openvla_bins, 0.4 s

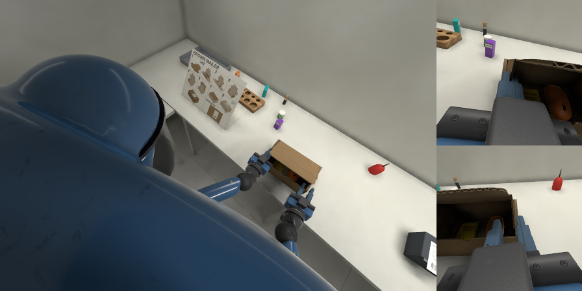R 374 185 711, 62 -55 56, 78 48 -39, 26. L 252 33 818, 65 -52 55, 74 58 -33, 2. Base. Camera 841, 0 -50 -87

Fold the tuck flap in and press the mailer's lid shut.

110 125 110 82 147 67 78 128 128 128 128 128 128 0 128 128 128
